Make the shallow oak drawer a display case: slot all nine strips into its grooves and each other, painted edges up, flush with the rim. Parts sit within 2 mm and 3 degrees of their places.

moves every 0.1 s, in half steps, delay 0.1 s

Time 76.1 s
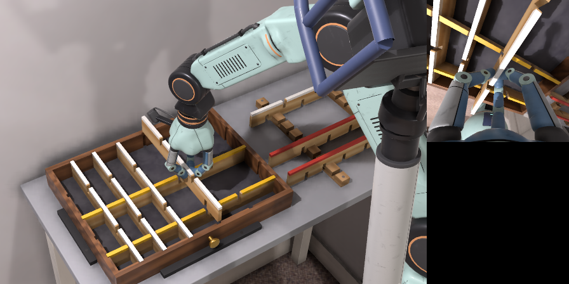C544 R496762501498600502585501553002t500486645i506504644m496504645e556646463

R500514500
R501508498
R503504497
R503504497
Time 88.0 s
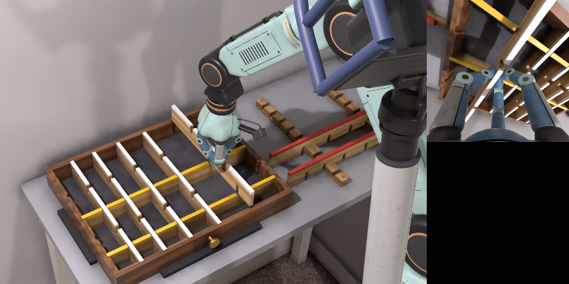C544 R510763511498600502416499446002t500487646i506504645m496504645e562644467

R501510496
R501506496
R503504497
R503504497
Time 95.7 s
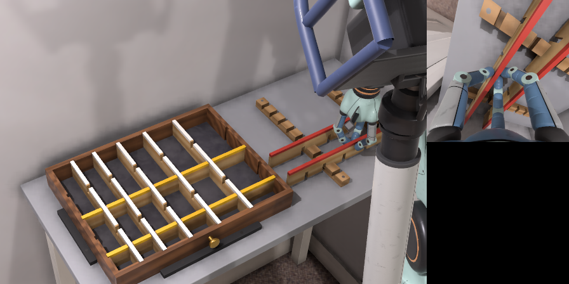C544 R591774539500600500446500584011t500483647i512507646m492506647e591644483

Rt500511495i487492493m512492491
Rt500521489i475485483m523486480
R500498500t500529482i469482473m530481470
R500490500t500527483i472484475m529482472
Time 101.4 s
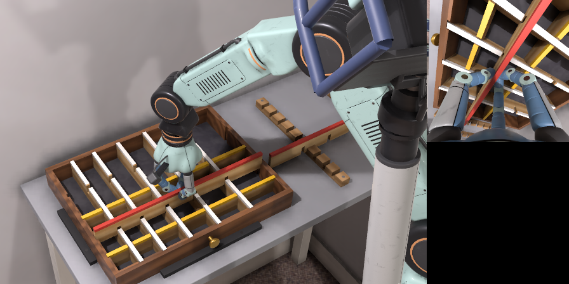C544 R491767491502600500447501585002t500487646i507504644m497504645e550649462

R500510500
R498508499
R496506499
R496506499
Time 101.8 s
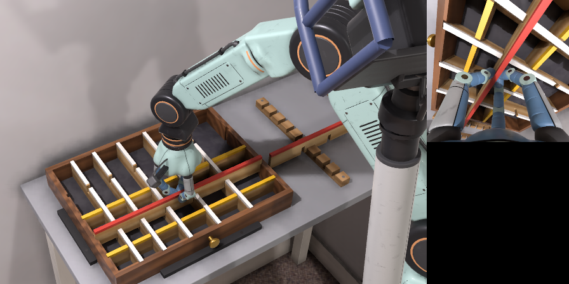C544 R490769491502600500447501585002t500487646i506504644m497504645e549650462

R498510499
R498512499
R500514500
R500516500
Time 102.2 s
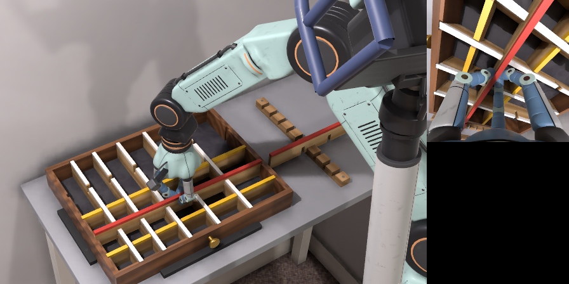C544 R490772491502600500447501585002t500487646i506504644m497504645e548651463

R500516500
R500512500
R500508500t500520488i478487483m523485480
Rt500507497i492495496m509494495
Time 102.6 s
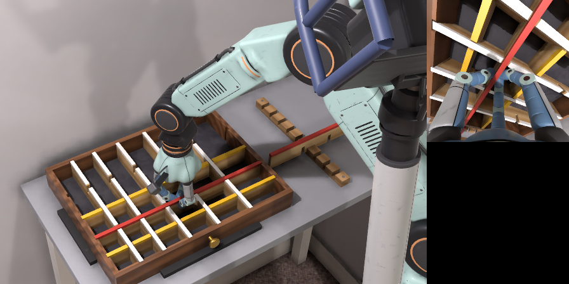C544 R490774491501600500447501585002t500487646i506505644m497504645e547652463

Rt500499500i501500500m499500500
Rt500497500i503501500m497501500
Rt500496500i504502500m496502500
R500502500i504502500
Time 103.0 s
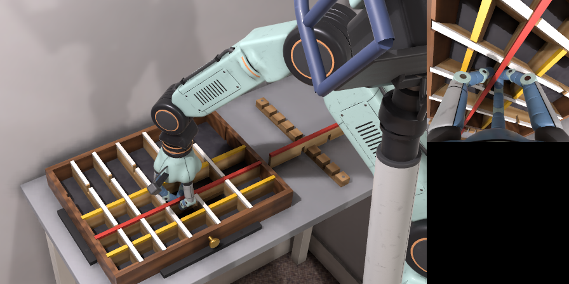C544 R490774491501600500447501585007t500483646i507505644m493506646e547652463

R500502500
R499500502t500502500i505502501m498501500
R500490500i506502502
R498478499i506502502
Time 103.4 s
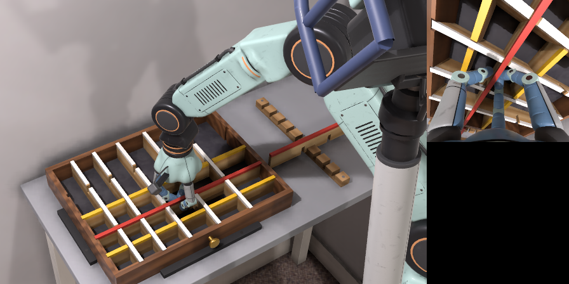C544 R491773491501600500447501585009t500483646i509507643m493507645e548652463

R498464499i505502502
R502452501502500501500i501500500
R512444510507500510500m495502500
R526444520513500520500t500499500i501500501m494502501
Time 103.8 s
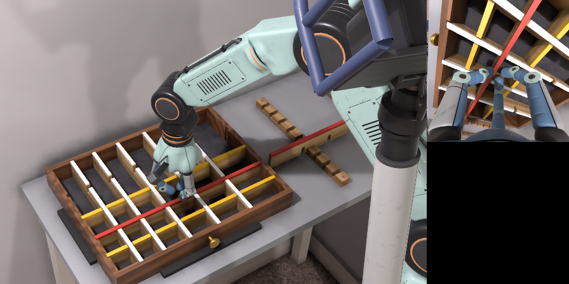C544 R491763492498600502447497585013t500484646i513508645m491507645e554646460

R541444532516500525500i502501501m494502501
R552444544518500524500t500498501i502501502m496501501
R563444555521500520500t500499500i502501501
R573446564524500519500t500499500
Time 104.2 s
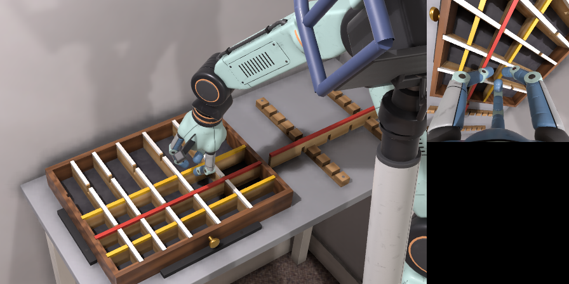C544 R500752500482597514449479583019t500482647i515509646m485509646e566637457

R579454566523500515500
R582462564522500510500m499500500
R580472562522502504500
R580478562520504502500
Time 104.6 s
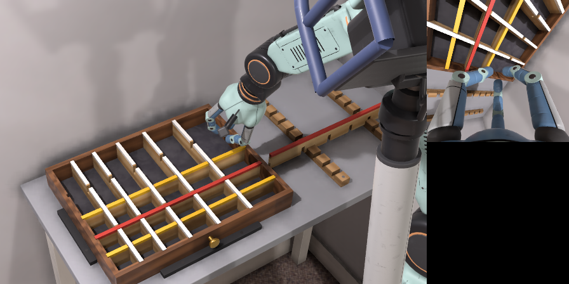C544 R519742517472591531453458578020t500482646i516509646m484509646e584630449

R585484561515502498500
R585492559512502493500
R583498559507504490500
R586506557504504487500
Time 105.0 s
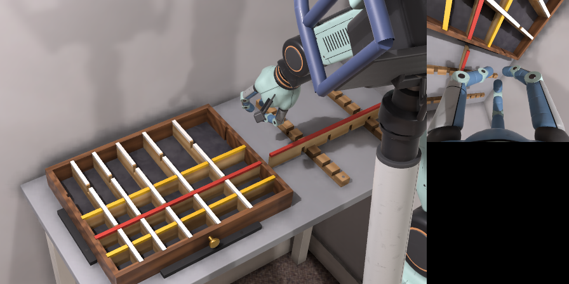C544 R537739530475588540453453574021t500482646i516509646m484509646e588628448

R588514556498502485500
R587520553494502484500
R591526554488502482500
R589534552484502483500
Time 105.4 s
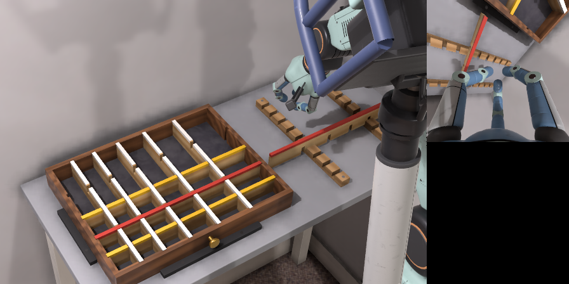C544 R556743542485592536448461576021t500482646i516509646m484509646e588630455

R592544551478502483500
R590552550475502485500
R579554543473500486500
R566556533470500488500
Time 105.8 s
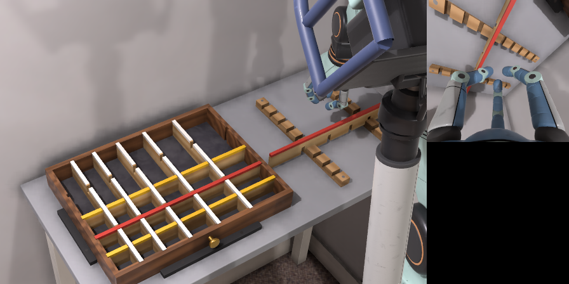C544 R574753551494597522446479582021t500482646i516509646m484509646e588635468

R549556524471500492500
R534556518472500494500
R518534511483500495500
R505512504
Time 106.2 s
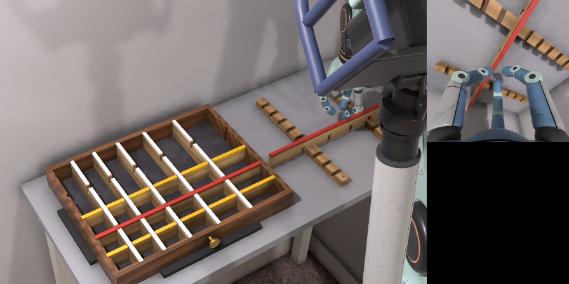C544 R584764555500600500445500584021t500482646i516509646m484509646e589646485

hold
hold
R500520500
R500540500
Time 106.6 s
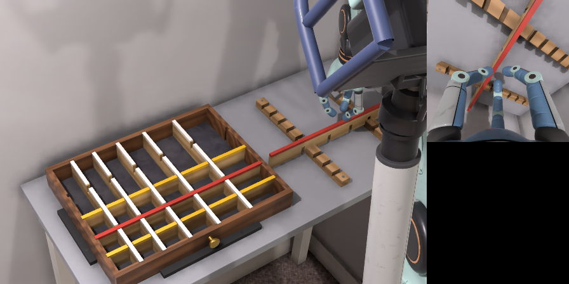C544 R584766555501600500445501584021t500482646i516509646m484509646e589648488

R498540499
R500528500t500504500i496498500m504498500
R501516498
R500510500t500504500i496498500m504498500
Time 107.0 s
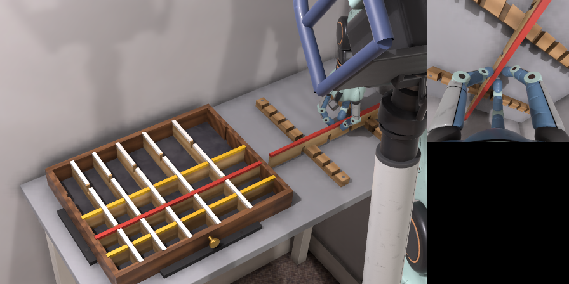C544 R584773555501600500445501584015t500484646i513508647m486508647e589651491

Rt500505500i496497500m504497500
R500502500t500499500i496497500m504497500
Rt500499500i501500500m505497500
Rm505496499
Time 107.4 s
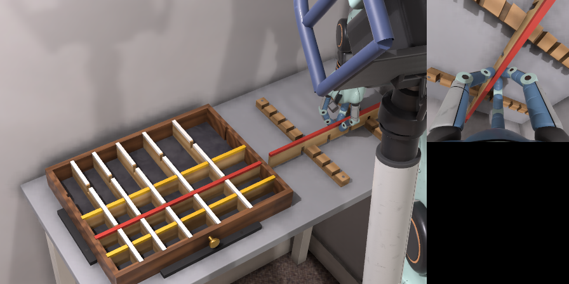C544 R584774555501600500445500584011t500484647i510506647m490506647e588652491

Rm505496499
Rt500502499i499499499m502498499
Rt500512494i485491492m514491491
Rt500522487i474485481m525485479
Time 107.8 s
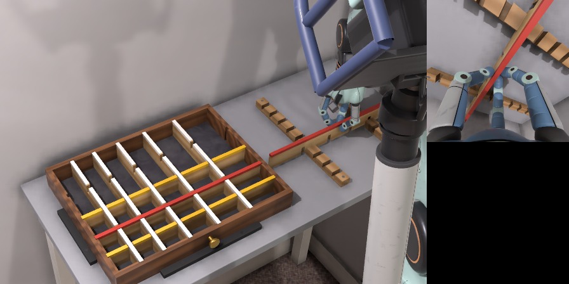C544 R584774555501600500445500584009t500484647i511507646m493505647e589652491

R500498500t500528482i470482474m530481470
R500490500m529481472
R500478500
R500464500
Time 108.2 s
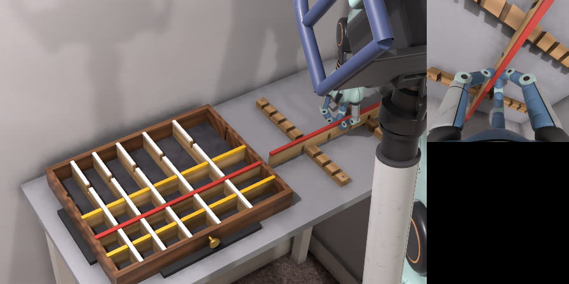C544 R584771555501600500445500584002t500486646i506504644m496504645e589650490

R500454500
R500446500
R498444499
R491460493500492500500
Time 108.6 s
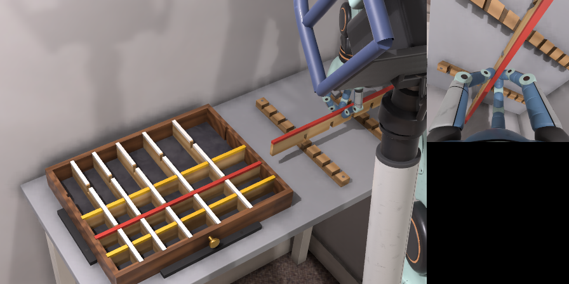C544 R584760555501600500445500584002t500486646i506504644m496504645e589646485

R483480485500484500500
R473490476500472500500
R465490469499464502500
R454490462498452501500
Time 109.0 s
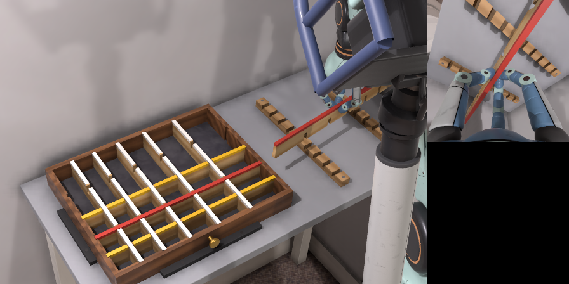C544 R578757550500600500430500571002t500486646i506504644m496504645e588643480

R445490458498444499500
R440492456500442500500
R440494456500442500500
R440494460498442499500
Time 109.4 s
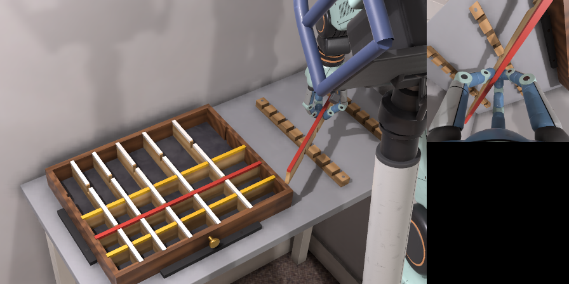C544 R567755542500600500409500541002t500487646i506504644m496504645e585640475

R438494462498442499500
R436496463498442501500
R435496465499440502500
R434496469499442502500
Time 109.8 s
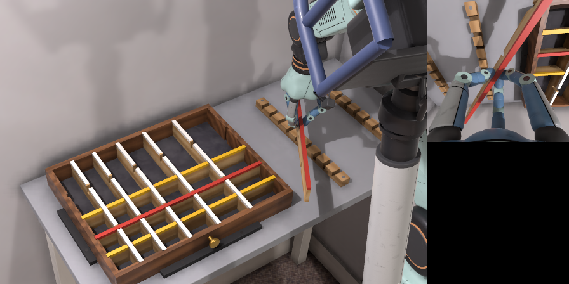C544 R554754534501600500400501497002t500487646i506504644m496504645e581638470

R431498470500442500500
R433500473498442499500
R430500474498442501500
R428500476499442502500
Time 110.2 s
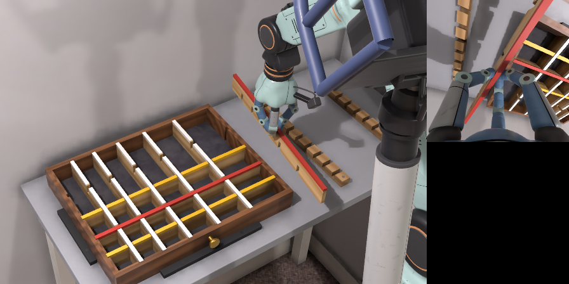C544 R539754527501600500411501454002t500487646i506504644m496504645e576639468

R427500478499442502500
R429502480498442501500
R424502481499442502500
R423504485500442500500
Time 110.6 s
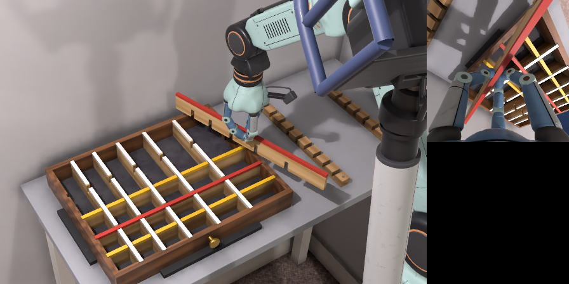C544 R521754522501600499445500417002t500487646i506504644m496504645e568642468

R423502487500440500500
R420504488499442502500
R420506488499444502500
R420508490499442502500
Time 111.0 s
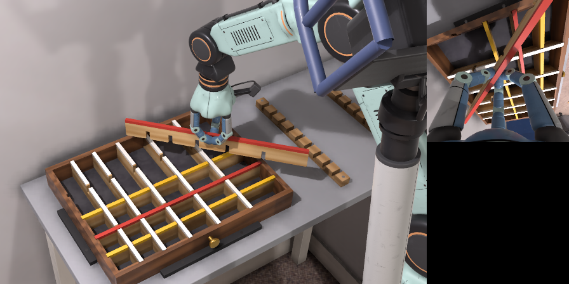C544 R505755519501600500481500402002t500487645i506504644m496504645e561646469

R419508494498440501500
R416508497499440502500
R416510497499442502500
R426510498499450502500
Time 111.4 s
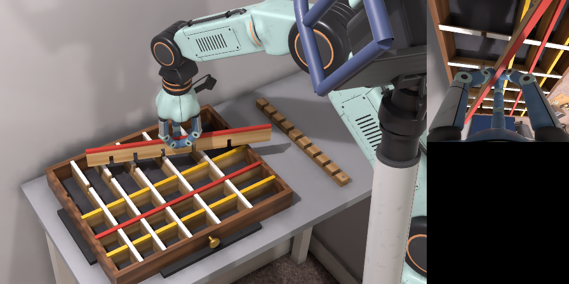C544 R485757517502600499531499405002t500487645i506504644m496504645e548657472

R440510500499460502500
R454510502499470502500
R468510502499480502500
R484506500500490500500
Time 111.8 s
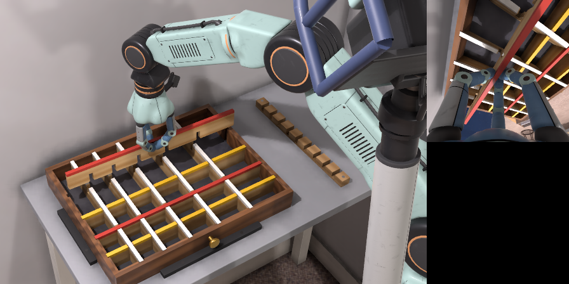C544 R474760517501600499553498415002t500487645i506504644m496504645e541665473

R496502501502496501500
hold
R500498500
R500500500
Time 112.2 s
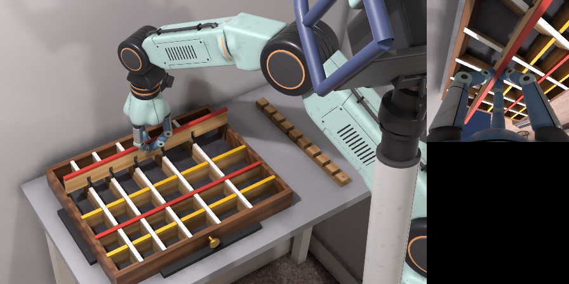C544 R474760517501600500555499416002t500487645i506504644m496504645e541665473

R502504499501502502500
R505510497503504505500
R505512497503502503500
R502514501
R499514502
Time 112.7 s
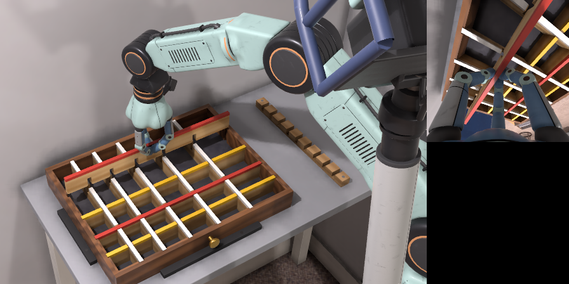C544 R474762517499600501553502416002t500487645i506504644m496504645e541664473

R500512500
R499508498
R497506497
R497506497
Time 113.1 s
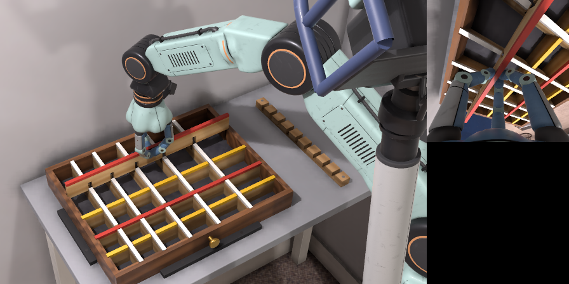C544 R474764517499600501553502416002t500487645i506504644m496504645e541665473

R496506499
R498508499
R498508499
hold
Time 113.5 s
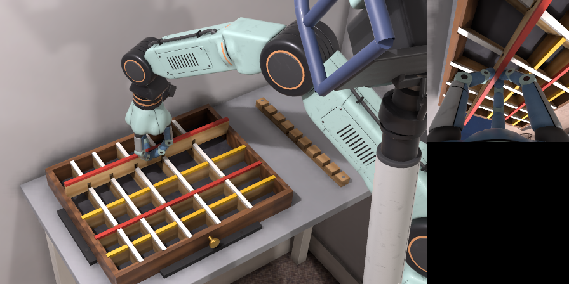C544 R474766517499600501553501415002t500487645i506504644m496504645e540665473

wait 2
R500500500
R504502501
R504506501
R501508502
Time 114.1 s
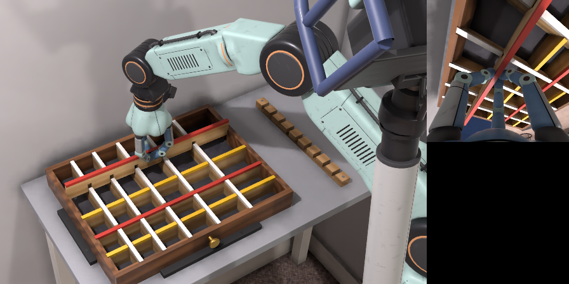C544 R474767517499600501553502416002t500487645i506504644m496504645e541665474

R499512502
R500512500
R499508498
R495506496
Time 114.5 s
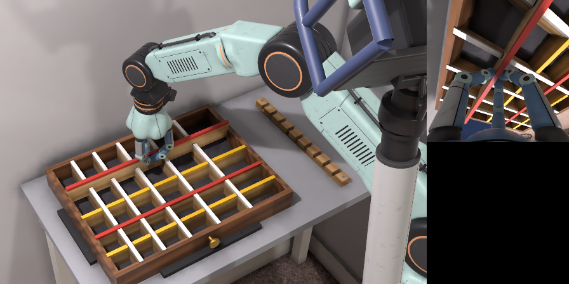C544 R474769517499600501553502416002t500487645i506504644m496504645e540666474

R494506498
R498510499
R498512499
R498514499
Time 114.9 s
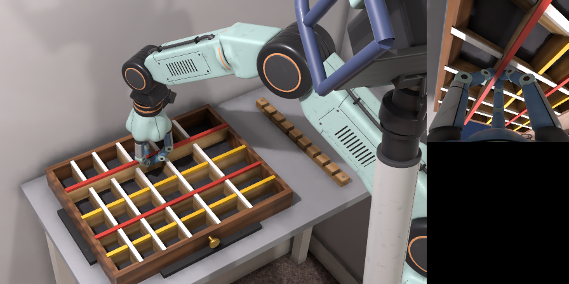C544 R474770517499600501553502415002t500487645i506504644m496504645e539667474

R500514500
R500516500
R500512500
R500508500t500520489i478487483m523485481
